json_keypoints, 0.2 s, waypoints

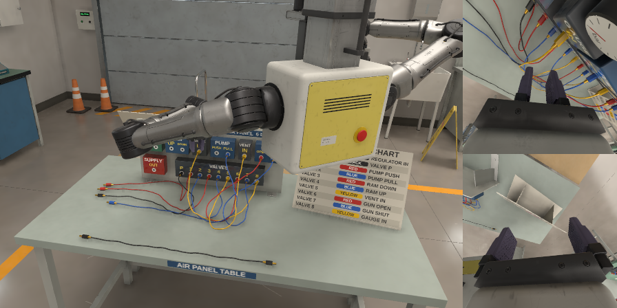R 326 -402 526, 0 0 -100, 0 -100 0, 94. L 465 223 245, 10 0 -99, -3 -100 0, 26. Base. Camera -764 652 828, 82 -39 -43, -42 -91 3
{"right": {"points": [326.1, -402.2, 645.5, 326.2, -345.1, 525.6, 326.1, -459.1, 525.5]}, "left": {"points": [452.7, 223.3, 364.3, 464.4, 199.8, 245.0, 465.7, 245.8, 245.0]}, "base": [0.0, 0.0, 0.000]}

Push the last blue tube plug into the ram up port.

{"right": {"points": [326.3, -402.0, 645.5, 326.4, -345.1, 525.4, 326.2, -459.1, 525.5]}, "left": {"points": [465.6, 269.5, 344.3, 480.9, 248.1, 225.0, 474.9, 293.8, 224.9]}}
